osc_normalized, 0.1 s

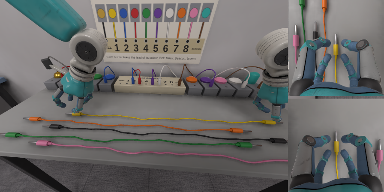R 400 -419 56, -4 -56 -83, -66 64 -39, 34, tips 0 -24 123, 24 0 123, 0 24 123, -24 0 123. L 437 244 56, 3 55 -83, 74 54 39, 34, tips 0 24 123, 24 0 123, 0 -24 123, -24 0 123. Base. Head 0 35. Camera 165 0 278, 82 0 -57, 0 -100 0

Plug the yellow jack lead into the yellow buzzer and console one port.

[-0.002, 0.000, -0.006, 0.000, 0.000, 0.000, 0.46, 0.000, 0.000, 0.000, 0.000, 0.000, 0.000, 0.000, 0.000, 0.000, 0.000, 0.000, 0.000, 0.001, 0.004, -0.005, 0.006, 0.003, -0.001, 0.45, 0.000, 0.000, 0.000, 0.000, 0.000, 0.000, 0.000, 0.000, 0.000, 0.000, 0.000, 0.000, 0.000, 0.000, 0.000, 0.000, 0.000]
